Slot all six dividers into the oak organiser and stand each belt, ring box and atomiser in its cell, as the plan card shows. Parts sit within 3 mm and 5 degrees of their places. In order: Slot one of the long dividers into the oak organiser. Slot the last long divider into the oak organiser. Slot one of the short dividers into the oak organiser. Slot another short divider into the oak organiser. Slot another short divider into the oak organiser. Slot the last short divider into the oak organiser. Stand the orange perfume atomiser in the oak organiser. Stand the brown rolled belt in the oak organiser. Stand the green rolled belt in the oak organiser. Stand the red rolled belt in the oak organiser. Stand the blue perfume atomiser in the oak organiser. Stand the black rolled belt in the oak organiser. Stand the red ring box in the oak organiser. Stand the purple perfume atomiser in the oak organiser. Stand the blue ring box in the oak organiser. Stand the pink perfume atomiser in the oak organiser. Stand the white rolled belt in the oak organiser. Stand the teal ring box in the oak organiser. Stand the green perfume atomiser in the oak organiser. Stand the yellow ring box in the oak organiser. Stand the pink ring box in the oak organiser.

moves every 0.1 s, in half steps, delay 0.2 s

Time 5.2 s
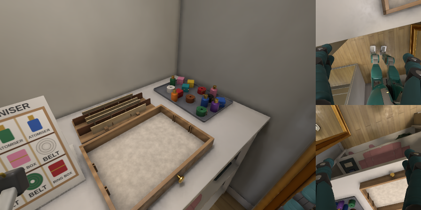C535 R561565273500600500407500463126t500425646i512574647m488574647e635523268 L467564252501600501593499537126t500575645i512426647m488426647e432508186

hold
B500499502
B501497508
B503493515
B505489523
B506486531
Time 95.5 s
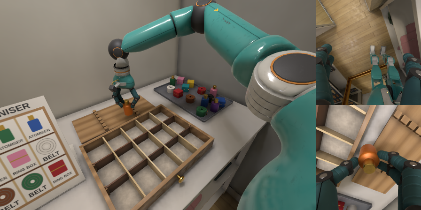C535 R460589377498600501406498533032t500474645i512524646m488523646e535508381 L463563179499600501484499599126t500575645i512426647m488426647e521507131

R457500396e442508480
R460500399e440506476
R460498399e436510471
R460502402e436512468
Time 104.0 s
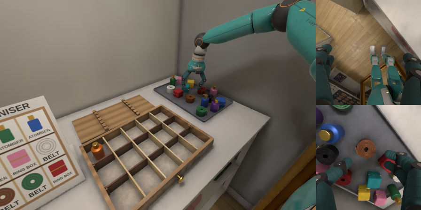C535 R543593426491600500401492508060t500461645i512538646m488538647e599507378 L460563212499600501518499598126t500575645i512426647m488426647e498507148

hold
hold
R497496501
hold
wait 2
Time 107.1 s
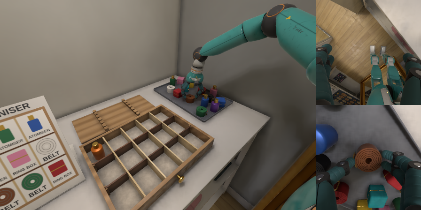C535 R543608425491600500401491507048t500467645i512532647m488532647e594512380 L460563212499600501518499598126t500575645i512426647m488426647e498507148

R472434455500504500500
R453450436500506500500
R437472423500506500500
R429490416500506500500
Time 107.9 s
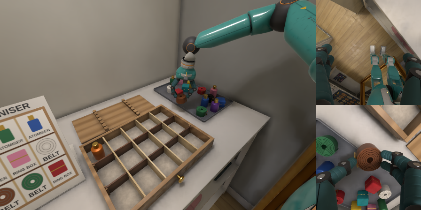C535 R524592400492600500402492515044t500470645i512530646m488531647e597507378 L460563212499600501518499598126t500575645i512426647m488426647e498507148

R445500404498508499500e458504502
R452498399498508499500
R460496397500508500500
R471500394500508500500
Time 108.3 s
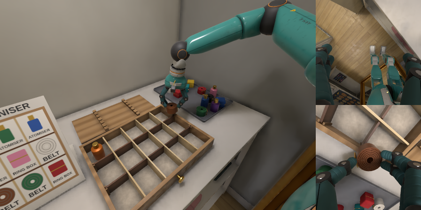C535 R511592380492600501403492521044t500470645i512530646m488531647e589509379 L460563212499600501518499598126t500575645i512426647m488426647e498507148

R479500391500508500500
R485500389498508499500
R491500391498508499500
R494498390499508502500e444504490
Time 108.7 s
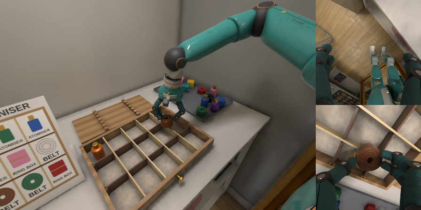C535 R505592357492600502404492527044t500470645i512530646m488531647e580511379 L460563212499600501518499598126t500575645i512426647m488426647e499507148

R494498390499508502500e439502487
R492498393498508499500e428504482
R489498406498506499500
R491508432498504499500
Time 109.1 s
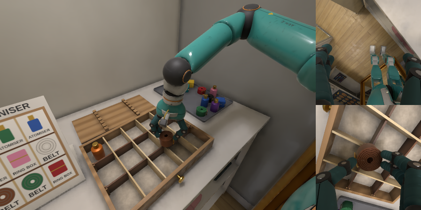C535 R504591334491600502406491532044t500470645i512530646m488531647e568512378 L460564212499600501518499598126t500575645i512426647m488426647e498508148

R491510461500504500500
R493506483
R498502495
hold
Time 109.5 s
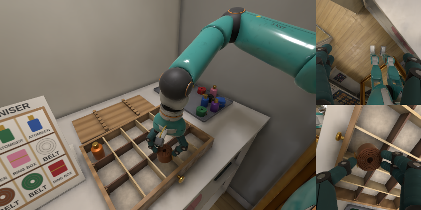C535 R502593321492600503407491535044t500470645i512530646m488531647e556513374 L460563212499600501518499598126t500575645i512426647m488426647e498507148

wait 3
R500500500
R500502500
hold
hold
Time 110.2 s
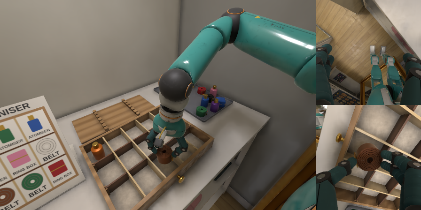C535 R502593320492600502407491535044t500470645i512530646m488531647e555514373 L460563212499600501518499598126t500575645i512426647m488426647e498507148

hold
R504518500501500498500
R507540499
R504554500
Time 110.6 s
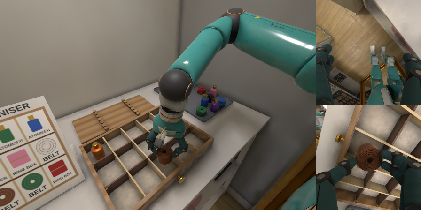C535 R502593320492600502407491535044t500470645i512530646m488531647e555514373 L460563212499600501518499598126t500575645i512426647m488426647e498507148

R502554501
R500542500
R500526500
R500512500t500504499i500497499m500496499
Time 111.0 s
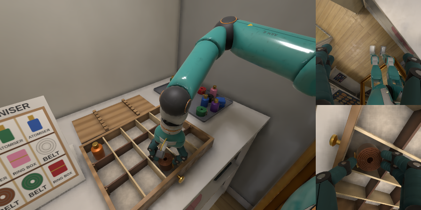C535 R503605320493600503407492535044t500470645i512530646m488531647e553519373 L460563212499600501518499598126t500575645i512426647m488426647e498507148

Rt500499500i500502500m500501500
R502508501501500498500t500495500i500505500m500504500
R502506501t500495501m500505501
Rt500495500i500506501m500506501
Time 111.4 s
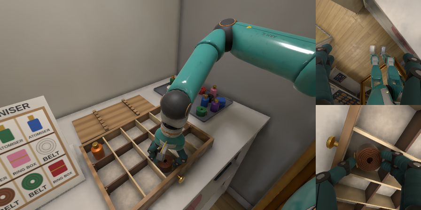C535 R503606320492600503407491536045t500468645i512530646m488531646e552520373 L460563212499600501518499598126t500575645i512426647m488426647e498507148

Rt500498500i500503501
Rt500498500i500501500m500502500
Rm500501500
R501498498i500499500
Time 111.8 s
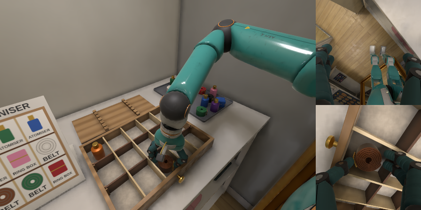C535 R503607321492600503407492535054t500464645i512536647m488535647e552521373 L460563212499600501518499598126t500575645i512426647m488426647e498508148

R501496498
R501492498t500498500
R500490500
hold
R500498500m500499500
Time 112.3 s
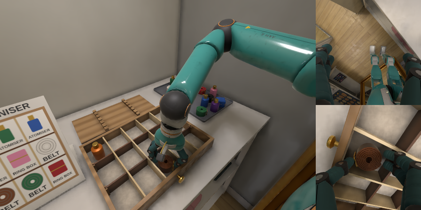C535 R503606320493600503407492535054t500464645i512535647m488536647e552520373 L460563212499600501518499598126t500575645i512426647m488426647e498507148

Rt500501500
hold
R500496500
R503478504
R507458508499504502500t500497500i500503500m500503500
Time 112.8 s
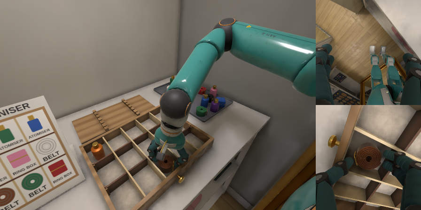C535 R503605320493600503407492535055t500463645i512535647m488535647e552520373 L460563212499600501518499598126t500575645i512426647m488426647e498507148

R518448526499512502500e543464512
R530452546500518500500
R545470565501526498500t500499500
R553488579500532500500
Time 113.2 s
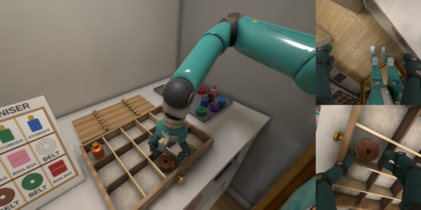C535 R505597323492600503408491539058t500462645i512537647m488537647e557515375 L460563212499600501518499598126t500575645i512426647m488426647e498507148

R556498585500534500500
R556500585500534500500
R556500585501534498500
R556500585501534498500
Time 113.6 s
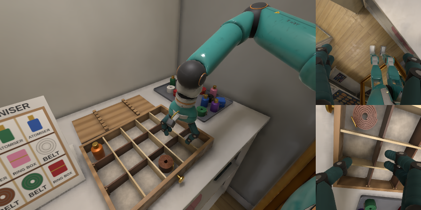C535 R515593339492600505419491558060t500461645i512538647m488538647e577511379 L460563212499600501518499598126t500575645i512426647m488426647e498507148

R556500585500534500500
R556500585500534500500
R556500585500534500500
R557500583500532500500
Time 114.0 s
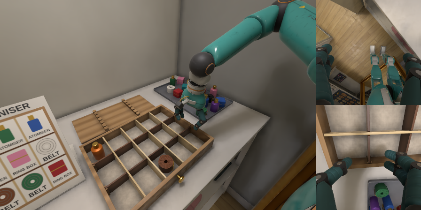C535 R527593358494600507436491577060t500461645i512538647m488538647e596507378 L460563212499600501518499598126t500575645i512426647m488426647e498507148

R558500586500534500500e558490481
R556500585500534500500e548494483
R553500583500534500500e538494484
R552502576501530498500e528494486 L500502500
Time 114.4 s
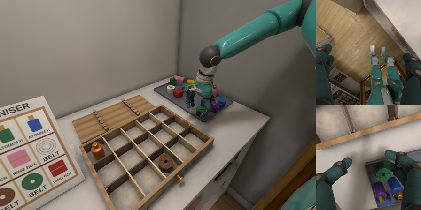C535 R540593376496600507457492590060t500461645i512538647m488538647e610503374 L460563212499600501517499598126t500575645i512426647m488426647e498507148

R542500561501524498500
R527500542500516500500
R514500521500508500500
hold
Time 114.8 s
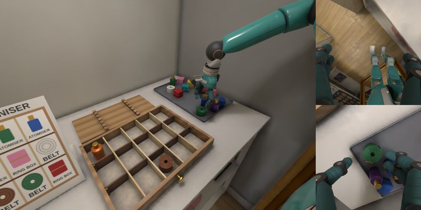C535 R550593392498600508478492597060t500461645i512538647m488538647e617502371 L460563212499600501518499598126t500575645i512426647m488426647e498507148

R500500500
hold
hold
hold
hold
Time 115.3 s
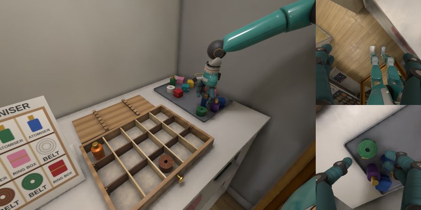C535 R552593395498600508481492598060t500461645i512538647m488538647e618502371 L460563212499600501518499598126t500575645i512426647m488426647e498507148

R498498499
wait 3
R499518502500502500500
R498538504
R498550504
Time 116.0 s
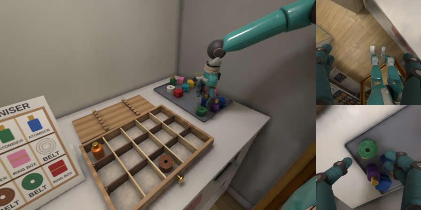C535 R552593395498600508481492598060t500461645i512538647m488538647e618502371 L460563212499600501518499598126t500575645i512426647m488426647e498507148

R499552502
R500548500
R500540500
R500522500
